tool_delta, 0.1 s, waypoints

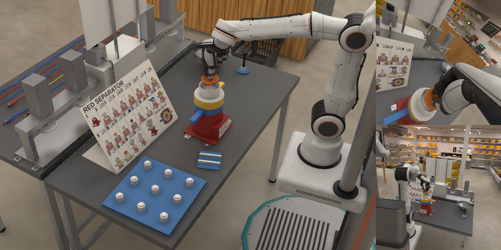R 86 1024 1518, 0 100 2, -17 -2 99, 5, tips 22 50 176, 33 75 178, 9 77 178, -14 59 86, -31 57 78. Base. Camera 2086, 0 65 76, 100 0 0

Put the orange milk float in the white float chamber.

R500501504500500500495t500504499i500499500m500497499r501500501l501500501 B500499500
